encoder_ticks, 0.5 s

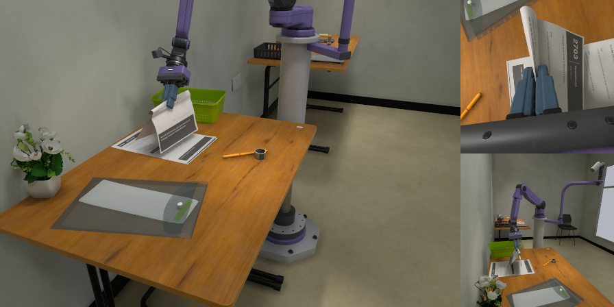R joints -30 39 60 108 104 36 30, 546 122 151, 40 52 -76, 69 -72 -13, 6. Camera 775 1186 526, -34 -82 -46, -92 39 0
1711,2491,2732,3274,3229,2462,2388,6

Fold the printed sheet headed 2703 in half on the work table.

1682,2376,2759,3294,3179,2559,2585,5
